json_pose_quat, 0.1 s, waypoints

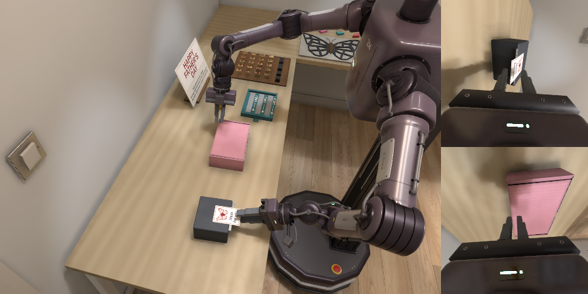R 554 -39 119, -1 31 -95, -100 -2 0, 10. L 400 352 85, 93 3 -37, 37 1 93, 28. Base. Camera 389 851 939, 12 -67 -74, -98 -20 2
{"right": {"position": [0.554, -0.039, 0.119], "rotation": [0.108, -0.707, 0.690, 0.112], "gripper": 0.010}, "left": {"position": [0.400, 0.352, 0.085], "rotation": [0.389, 0.576, 0.595, 0.403], "gripper": 0.028}, "base": [0.000, 0.000, 0.000]}

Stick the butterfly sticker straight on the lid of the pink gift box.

{"right": {"position": [0.554, -0.039, 0.120], "rotation": [0.111, -0.710, 0.687, 0.111]}, "left": {"position": [0.412, 0.353, 0.082], "rotation": [0.388, 0.577, 0.596, 0.402], "gripper": 0.024}}
